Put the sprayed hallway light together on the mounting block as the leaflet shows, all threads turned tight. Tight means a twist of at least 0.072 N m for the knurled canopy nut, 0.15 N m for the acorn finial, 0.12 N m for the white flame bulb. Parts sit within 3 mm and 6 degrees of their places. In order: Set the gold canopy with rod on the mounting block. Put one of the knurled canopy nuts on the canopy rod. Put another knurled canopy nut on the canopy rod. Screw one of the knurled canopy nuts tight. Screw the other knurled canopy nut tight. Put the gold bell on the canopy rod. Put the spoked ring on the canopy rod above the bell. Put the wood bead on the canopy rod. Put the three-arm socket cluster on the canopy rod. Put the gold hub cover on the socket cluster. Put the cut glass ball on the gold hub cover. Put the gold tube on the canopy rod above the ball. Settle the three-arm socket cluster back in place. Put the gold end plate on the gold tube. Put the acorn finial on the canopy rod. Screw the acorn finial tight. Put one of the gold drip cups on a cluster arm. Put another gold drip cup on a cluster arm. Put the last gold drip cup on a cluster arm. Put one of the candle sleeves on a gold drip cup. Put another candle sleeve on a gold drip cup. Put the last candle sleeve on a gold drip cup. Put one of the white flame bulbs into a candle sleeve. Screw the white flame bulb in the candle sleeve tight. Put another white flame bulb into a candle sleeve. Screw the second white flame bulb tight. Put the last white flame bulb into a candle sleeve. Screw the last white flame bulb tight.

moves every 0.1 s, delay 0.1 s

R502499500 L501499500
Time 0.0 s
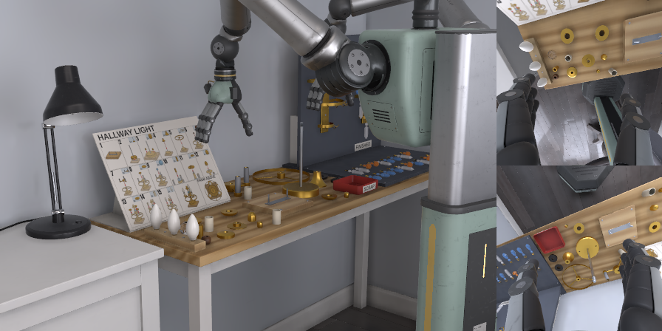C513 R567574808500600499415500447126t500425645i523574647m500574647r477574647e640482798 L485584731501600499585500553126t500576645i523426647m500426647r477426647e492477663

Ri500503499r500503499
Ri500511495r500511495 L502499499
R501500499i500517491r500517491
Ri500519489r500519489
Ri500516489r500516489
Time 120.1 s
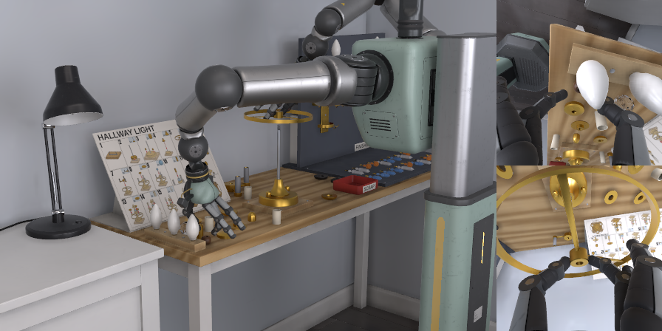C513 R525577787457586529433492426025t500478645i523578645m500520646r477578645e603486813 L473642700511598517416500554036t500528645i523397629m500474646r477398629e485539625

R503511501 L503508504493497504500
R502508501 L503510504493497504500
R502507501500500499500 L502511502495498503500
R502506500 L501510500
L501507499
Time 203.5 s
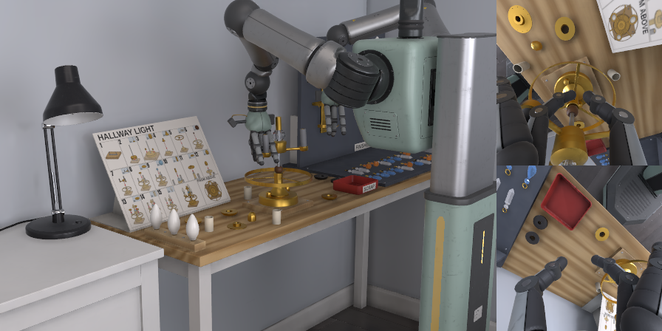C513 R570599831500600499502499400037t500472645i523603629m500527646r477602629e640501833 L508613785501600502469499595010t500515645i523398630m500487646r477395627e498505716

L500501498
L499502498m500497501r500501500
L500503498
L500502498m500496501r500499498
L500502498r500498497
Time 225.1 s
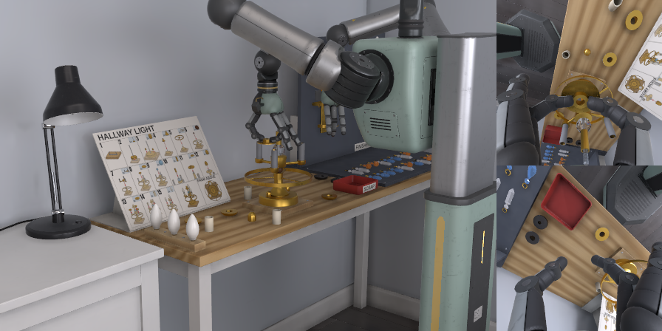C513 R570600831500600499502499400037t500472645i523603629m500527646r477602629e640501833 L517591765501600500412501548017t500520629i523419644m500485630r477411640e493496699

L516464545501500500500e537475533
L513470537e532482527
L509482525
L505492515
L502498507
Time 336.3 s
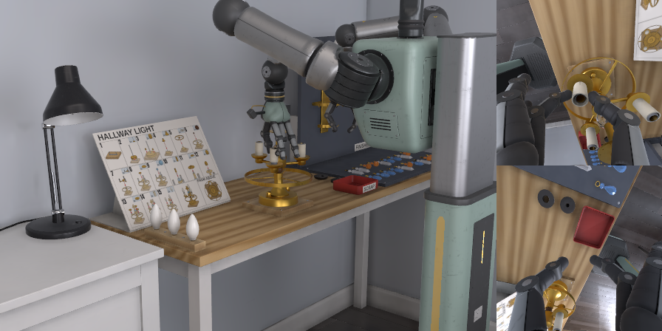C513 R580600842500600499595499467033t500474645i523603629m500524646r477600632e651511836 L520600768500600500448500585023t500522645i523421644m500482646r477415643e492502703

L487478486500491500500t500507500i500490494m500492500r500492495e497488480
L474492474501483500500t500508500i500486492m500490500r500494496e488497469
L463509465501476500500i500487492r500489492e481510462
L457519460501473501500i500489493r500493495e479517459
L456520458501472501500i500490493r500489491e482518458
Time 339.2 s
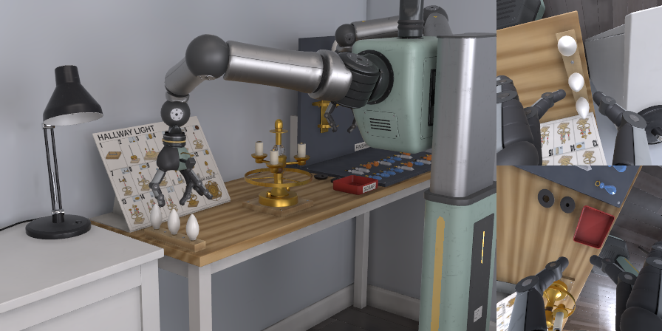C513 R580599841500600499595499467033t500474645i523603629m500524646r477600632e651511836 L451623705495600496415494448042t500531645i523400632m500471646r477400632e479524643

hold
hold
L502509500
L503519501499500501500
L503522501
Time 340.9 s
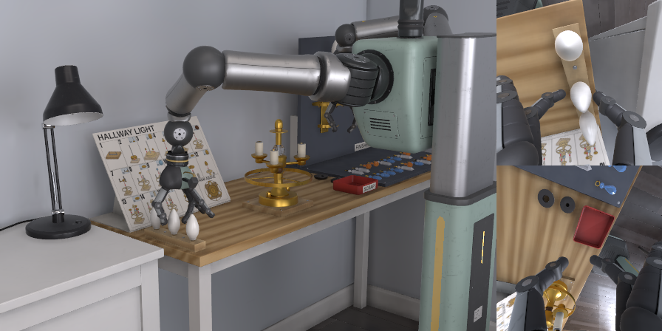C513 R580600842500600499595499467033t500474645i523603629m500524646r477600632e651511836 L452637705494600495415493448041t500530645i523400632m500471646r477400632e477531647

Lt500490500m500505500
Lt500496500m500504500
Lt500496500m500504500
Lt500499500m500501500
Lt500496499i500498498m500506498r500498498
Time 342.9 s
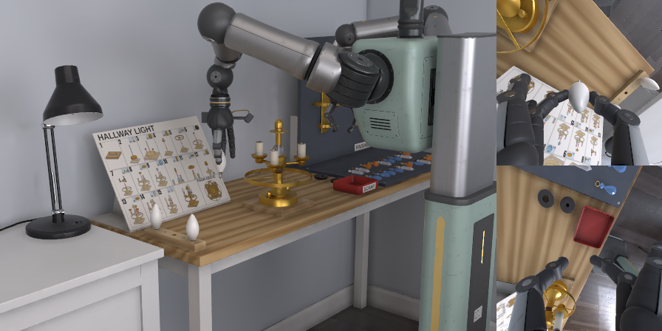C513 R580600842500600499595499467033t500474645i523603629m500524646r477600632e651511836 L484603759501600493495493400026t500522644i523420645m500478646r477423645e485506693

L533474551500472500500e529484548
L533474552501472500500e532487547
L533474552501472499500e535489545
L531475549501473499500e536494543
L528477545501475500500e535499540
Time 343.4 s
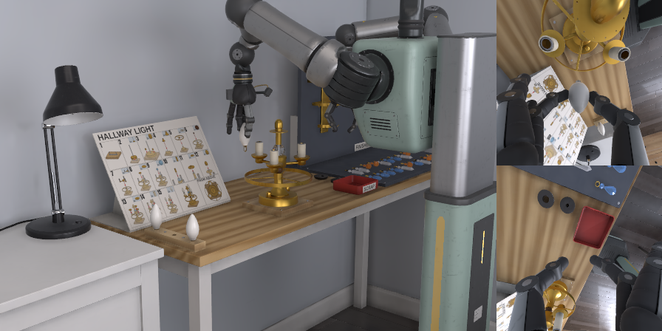C513 R581600842500600499595499467033t500474645i523603629m500524646r477600632e651511836 L500590784504600494540493409026t500522644i523420645m500478646r477423645e499499713

L524482537501479500500e533502535
L517490525501485500500e524502524
L510497515501491500500e516503516
L504500506500495500500e510503510
L502500502
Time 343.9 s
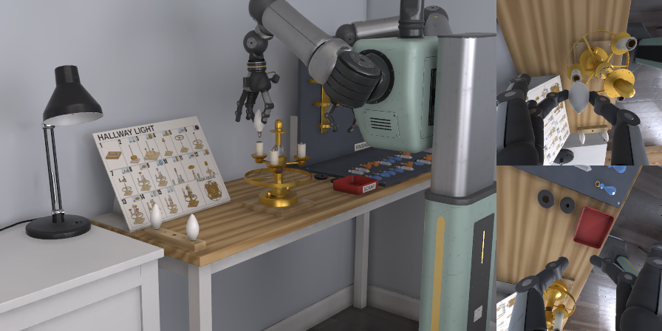C513 R581600842500600499595500467033t500474645i523603629m500524646r477600632e651511836 L510585801505600495566493425026t500522644i523420645m500478646r477423645e515499728

hold
L501499499501500500500
L500499498
hold
hold
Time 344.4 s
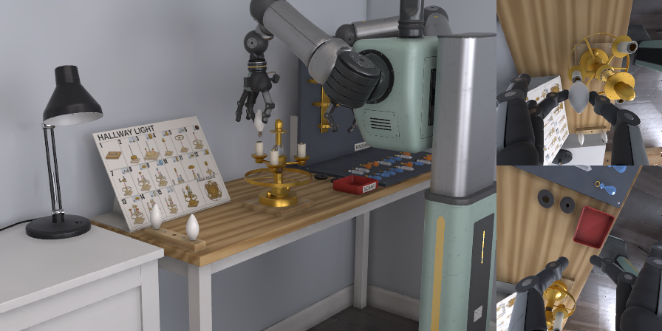C513 R581600842500600499595499467033t500474645i523603629m500524646r477600632e651511836 L510585801505600496566493425026t500522644i523420645m500478646r477423645e515499729

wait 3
L500500497
hold
L500499497
hold
L500499498
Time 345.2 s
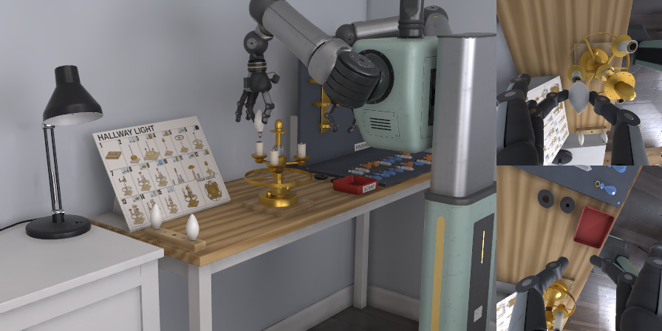C513 R581600842500600499595499467033t500474645i523603629m500524646r477600632e651511836 L510585801505600496566493425026t500522644i523420645m500478646r477423645e514499728

L500500498
L499504497501500501500
L499508497502500502500
L499509497
L500508497501500501500
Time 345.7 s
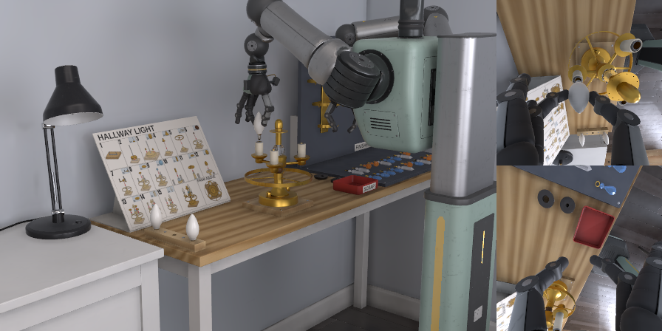C513 R581600842500600499595499467033t500474645i523603629m500524646r477600632e651511836 L510588800504600497566496425026t500522644i523420645m500478646r477423645e512500727

L500505498
hold
hold
hold
L501501499500500499500
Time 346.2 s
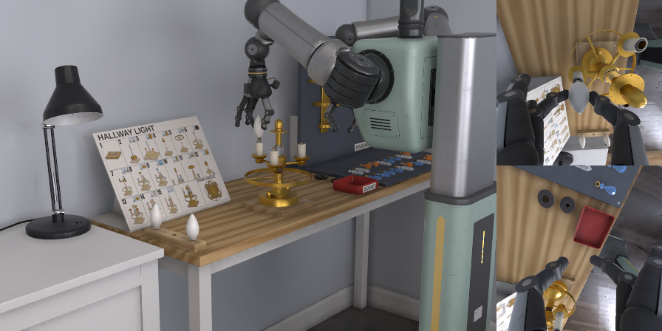C513 R581600842500600499595499467033t500474645i523603629m500524646r477600632e651511836 L510589800503600498566496425026t500522644i523420645m500478646r477423645e511501727

L501503499499501499500
L500504499498504498500
L500504499499510498500
L501503498501525498500
L500500498502540499500
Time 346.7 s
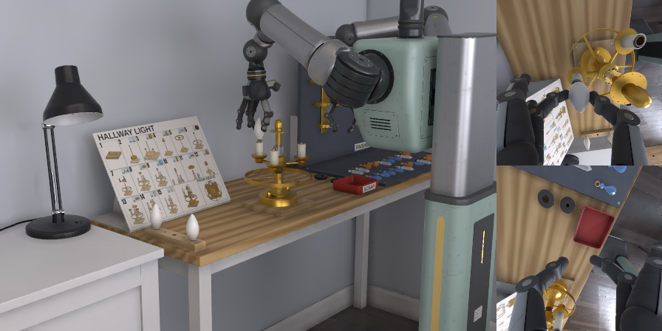C513 R581600842500600499595499467033t500474645i523603629m500524646r477600632e651511836 L510591801506600496557493418026t500522644i523420645m500479646r477423645e512502729

L500500498502547499500e512489502
L500500498502548498500
L500500498503549498500
L500500498503549498500e504497501
L500500498503549498500e502500502
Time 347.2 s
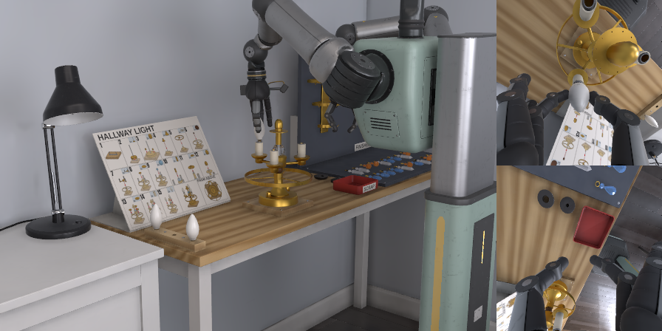C513 R581600842500600499595499467033t500474645i523603629m500524646r477600632e651511836 L510591801505600496466498406026t500522644i523420645m500478646r477423645e516496728

L500500498502548498500e501503502
L500500498502548498500
L500500498503549498500e501502502
L500500498503548498500t500492498i500501500m500515495e499504502
L500500498503545498500e498505503
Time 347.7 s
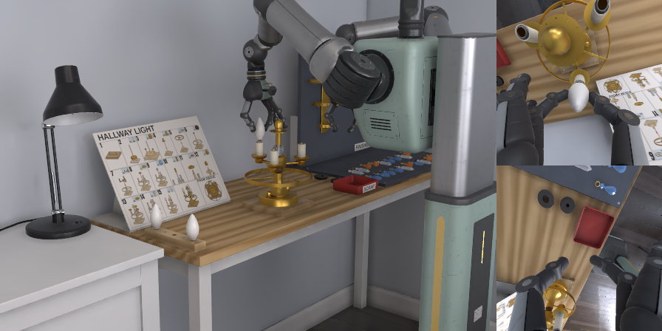C513 R581600842500600499595499467033t500474645i523603629m500524646r477600632e651511836 L509591801506600496405504468026t500521644i523421645m500478647r477423645e517496728

L500500498502529499500
hold
L500500498500502500500
hold
hold
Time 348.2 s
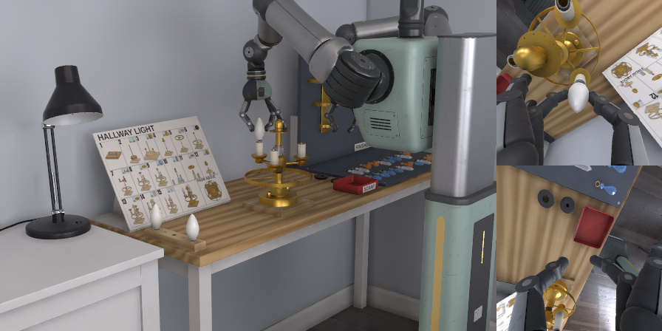C513 R581600842500600499595500467033t500474645i523603629m500524646r477600632e651511836 L509591801505600496400505494026t500521644i523421645m500478647r477423645e517496728

L501499498500499500500t500495499i500501500m500512496
L502499498500498500500t500498500m500504499
L502499498500498499500t500501500i500499500m500499500
L501499498500494499500i500499500
L501500498499478500500m500499500
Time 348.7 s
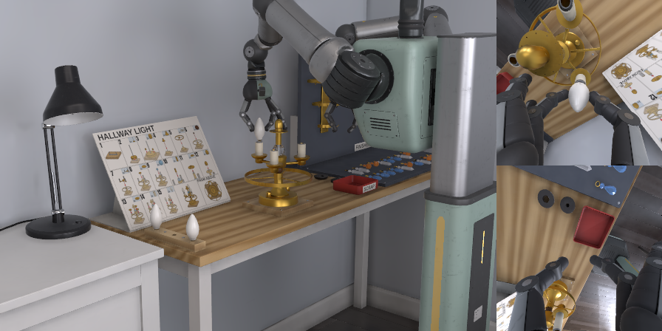C513 R580600842500600499595499467033t500474645i523603629m500524646r477600632e651511836 L510591801505600496401505489029t500523645i523421645m500477647r477423645e516496728

L501500499498460502500t500500499m500499500
L500499499497452502500t500502500m500497500
L500499498498451502500t500503500m500496500
L500499498498451502500t500503500m500497500
L500499498498450502500e499508504
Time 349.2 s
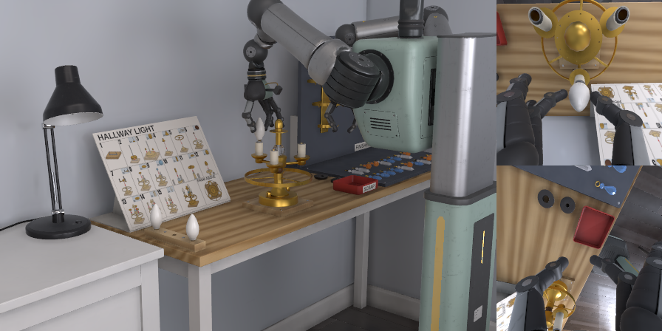C513 R581600842500600499595499467033t500474645i523603629m500524646r477600632e651511836 L510591801505600496441500419036t500526645i523421645m500473647r477423645e512503729

L500500498497451501500i500490495r500489495e501505504
L500499498498452502500t500501500i500486492r500486492e502503504
L500499499498451502500i500485491m500501499r500484490e502501502
L500499498498451502500i500488491r500487491e503500503
L499499498498451502500i500490492r500488492e501503503
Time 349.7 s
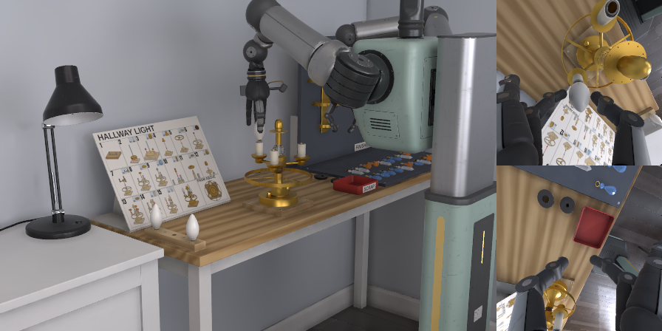C513 R581600842500600499595499467033t500474645i523603629m500524646r477600632e651511836 L510591801505600496519495402037t500528645i523407637m500473647r477408637e512503729

L500500498498454502500t500501500i500493494r500493495
L500500498499471501500i500495496r500496496
Lr500498498
hold
L501498498500500500500
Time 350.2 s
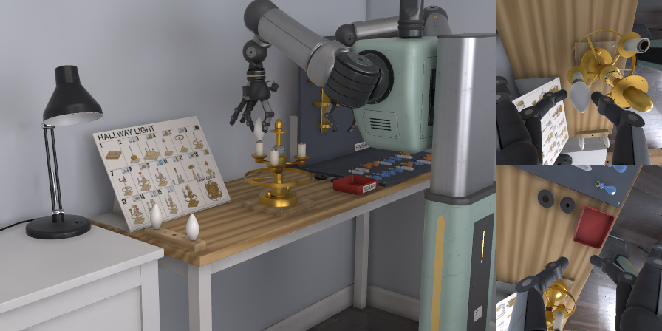C513 R580600842500600499595499467033t500474645i523603629m500524646r477600632e651511836 L509591801505600496566493425037t500528645i523397629m500474646r477398629e511505729

hold
Lt500499500m500501500
L500500498500501500500t500496500m500504500
hold
L501499498500502500500t500496500m500504500
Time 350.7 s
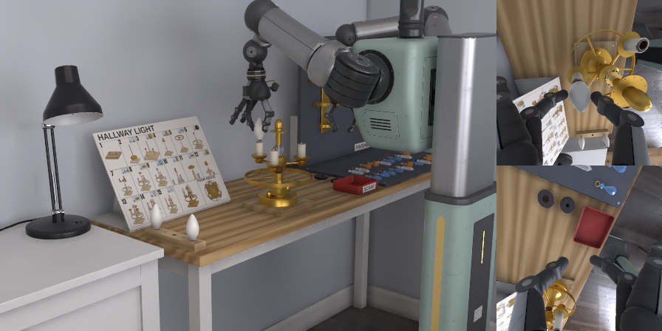C513 R581600842500600499595500467033t500474645i523603629m500524646r477600632e651511836 L509591801505600495566493425033t500527645i523397629m500476646r477397629e511505729

L501499498501507499500t500499500m500501500
L501499499502523499500t500497499i500502502m500506498r500502502
L500499499502539499500t500494498i500506505m500511497r500506505e508491501
L501500498502547498500t500492498m500512497r500506505
L501499498502549498500t500492498i500506505m500511497r500506505
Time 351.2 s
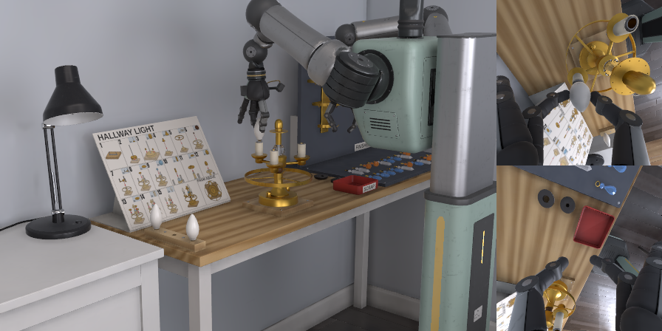C513 R580600842500600499595499467033t500474645i523603629m500524646r477600632e651511836 L510591801505600495530494405028t500524644i523401632m500479646r477401632e512503729

L501499498503549498500i500506505r500506505
L501499498503550498500t500491498i500506505m500513496r500507505e510488500
L501500498503549498500i500507505r500507505
L501499498503548498500i500504503r500507504e506496502
L501499498503549498500m500514496r500507504e502502502
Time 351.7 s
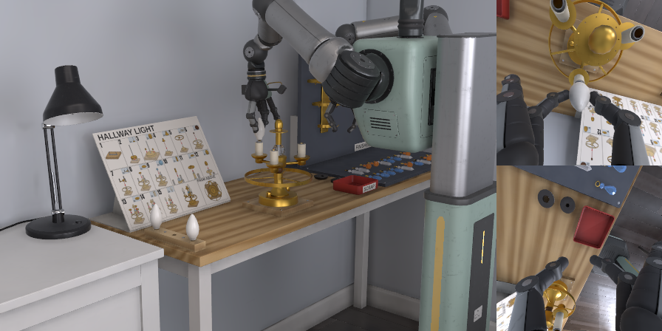C513 R581600842500600499595499467033t500474645i523603629m500524646r477600632e651510836 L510591801505600496436500423026t500523644i523410639m500479646r477411640e517496728

L501500498503550498500i500501501r500506504e500503502
L501500497502549498500r500506503e500503502
L501500497502545498500
L501500497502529499500
Lt500493498m500513495r500503501
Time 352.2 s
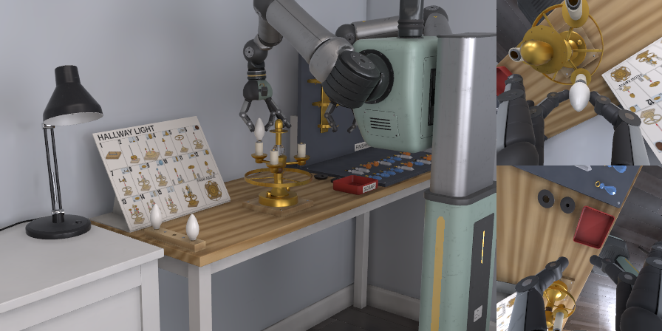C513 R581600842500600499595499467033t500474645i523603629m500524646r477600632e651510836 L510591801505600496400505493026t500523644i523411640m500479646r477420644e517495728

hold
Lt500494498m500512496r500502501
L500499498500500500500m500511496
hold
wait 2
L500499498500500500500
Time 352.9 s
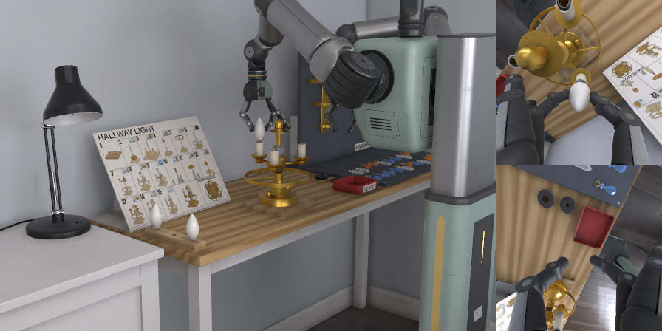C513 R581600842500600499595499467033t500474645i523603629m500524646r477600632e651510836 L510591801505600496400505495026t500523644i523411640m500479646r477422645e518495728

hold
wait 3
L500499497500499500500t500497499m500505498
L500500497500498499500t500501500m500500501
L500500497500497499500m500499500e496508503
L500500497500493500500t500501500e494510503
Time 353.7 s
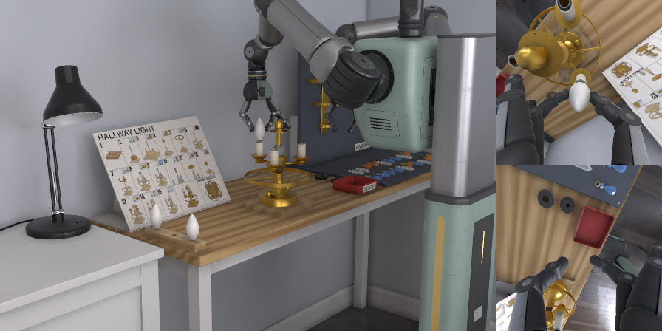C513 R581600842500600499595499467033t500474645i523603629m500524646r477600632e651510836 L510591801505600496400505493028t500524644i523411640m500478647r477422645e517495728

L500500498499477501500t500501500m500500499
L501499499498461501500t500502500m500499500
L501499499498453502500t500504500m500498500
L500499499497451502500m500498500e497511504
L500500498497450502500t500502500i500497498m500497500r500494497
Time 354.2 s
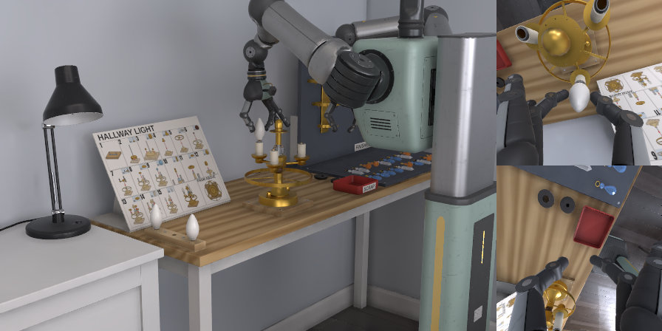C513 R581600842500600499595500467033t500474645i523603629m500524646r477600632e651510836 L510591801505600496421501439034t500527644i523411640m500476647r477422645e513501729

L500499498498451502500i500493495r500486492e497510504
L499500498498452502500i500490493r500486492e499505502
L499499498498451502500i500492493r500487491e501503503
L500499498498451502500t500500501i500493494r500489492e502502503
L500499498498450501500i500493494r500491493e501502502
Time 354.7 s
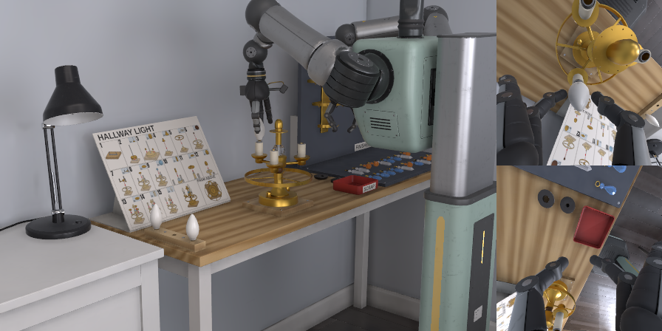C513 R581600842500600499595500467033t500474645i523603629m500524646r477600632e651510836 L510591801505600496500495400037t500528644i523404635m500473647r477406636e512503729

L500499498498451501500i500493494e501503503
L500499498498455502500i500496496r500496497
L501500498499471501500
hold
Li500499499
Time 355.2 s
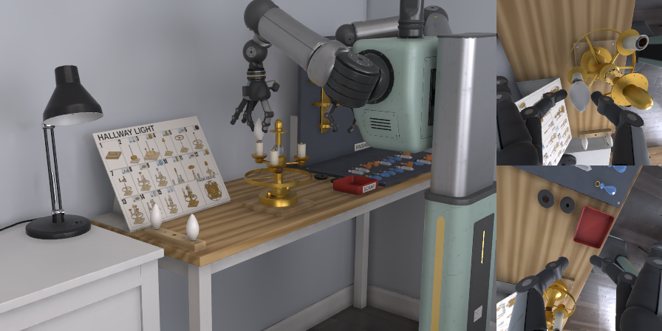C513 R581600842500600499595499467033t500474645i523603629m500524646r477600632e651511836 L510592801506600496566493425038t500528645i523398630m500473647r477397629e510505729

L500499498
Lt500498500m500502500
Lt500494500m500505500
L500499499500501500500m500505500
L500499499500502500500t500498499m500503499
L501499498500506500500t500495498i500503502m500507498r500502501
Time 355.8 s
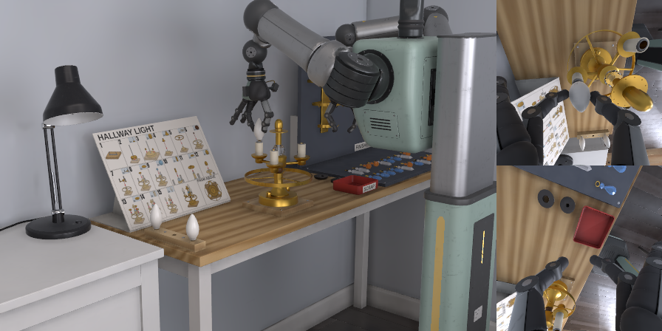C513 R581600842500600499595500467033t500474645i523603629m500524646r477600632e651511836 L509591801506600496565493425030t500525645i523397629m500477647r477397629e511505729

L501499498501522499500t500491497i500506505m500512496r500505504
L501499499502539499500t500490497i500506505m500514496r500506505
L501499499503548498500t500490497i500506505r500506505e510488501
L501499498503550498500i500506505m500513496r500506505
L501499498503549498500i500507505r500507505
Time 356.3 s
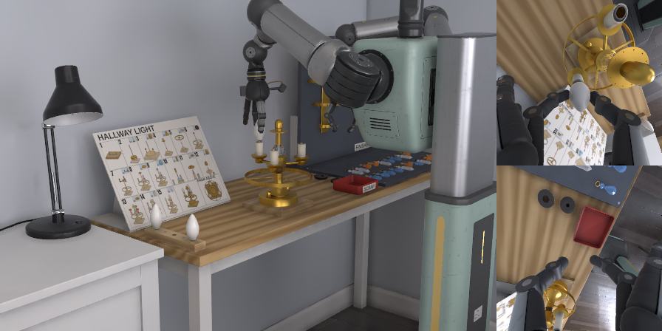C513 R581600842500600499595499467033t500474645i523603629m500524646r477600632e651511836 L510592801505600496502495400026t500523644i523405636m500479646r477405635e514500729

L501499498503548498500i500507504r500507504
L501499498503548498500t500491498i500507504r500507504
L502499498502549498500t500492498i500507504r500507504
L502499498502549499500i500507504m500513496r500507504e505499503
L501499498503549498500t500493498i500507504m500512496r500507504e500502502
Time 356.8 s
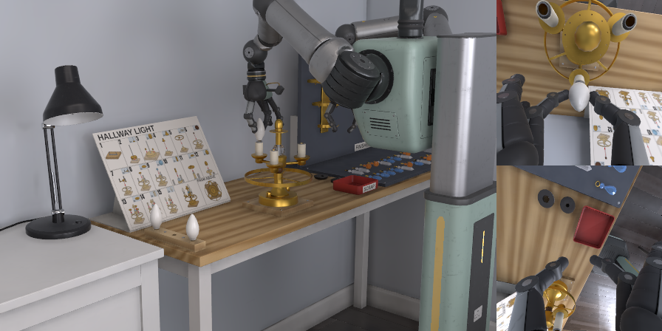C513 R581600842500600499595499467033t500474645i523603629m500524646r477600632e651510836 L510592801505600495423501437026t500523645i523416642m500479646r477416642e517496728

L501500497503549498500i500506503m500511496r500506503e498504501
L501500497503546498500t500494498m500510496
L501499497501529498500m500509497r500503501
L501499497500510499500t500495499
Lt500494499m500510497
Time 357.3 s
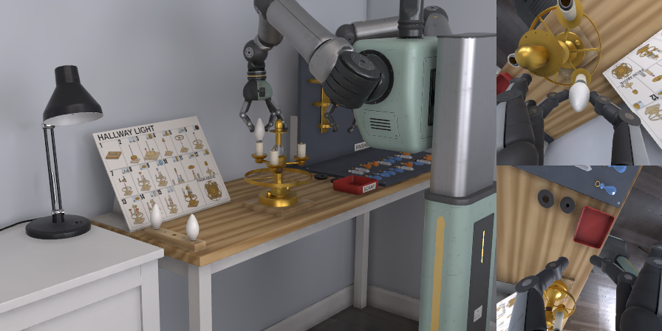C513 R581600842500600499595499467033t500474645i523603629m500524646r477600632e651511836 L510592801505600495400505494027t500523644i523422645m500479647r477422645e518495728

Lt500493498m500511496
Lt500494499m500508497
Lt500498499m500503499
L501500498500498500500t500501500m500499500
L501500498500497500500
L500500498500493500500t500501500m500499500
L500500498499477501500t500501500m500498500
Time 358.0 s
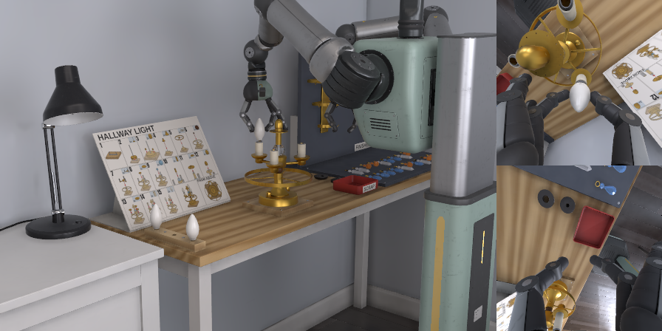C513 R581600842500600499595500467033t500474645i523603629m500524646r477600632e651511836 L510592801505600495401505491029t500525645i523422645m500478647r477423645e517495728

L500499498498460501500t500503500m500497500
L500499498498452501500t500504500m500497500
L499499499498451502500
L499500498497452502500t500501500i500492496m500498500r500492496
L500500498497452502500i500485491r500484491
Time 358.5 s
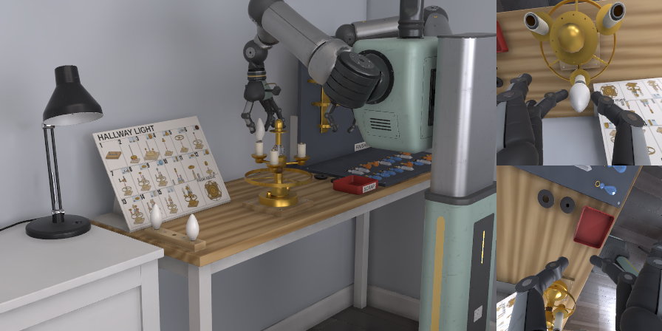C513 R581600842500600499595499467033t500474645i523603629m500524646r477600632e651511836 L510592801505600496434500425036t500529645i523422645m500475647r477422645e513502729

L500499498498451502500i500484490r500483490e499506504
L500499498498451502500i500485490r500484489e501501502
L500499498498452502500i500489492e502502503
L500499498498451502500r500493495e502502503
L500499498498450502500i500496497r500496497e502502503
